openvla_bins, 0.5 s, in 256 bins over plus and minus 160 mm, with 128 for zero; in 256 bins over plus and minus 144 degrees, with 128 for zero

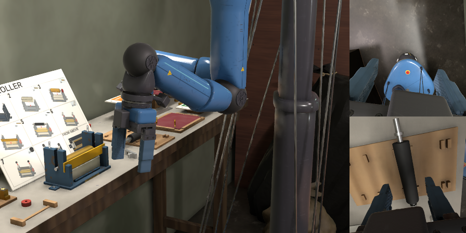R -125 11 1976, 1 96 27, 88 12 -45, 56. L -98 97 1234, -11 98 19, -62 -21 76, 94. Camera 624, 0 -96 -27

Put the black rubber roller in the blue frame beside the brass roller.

129 133 130 128 128 128 153 128 128 128 128 128 128 255
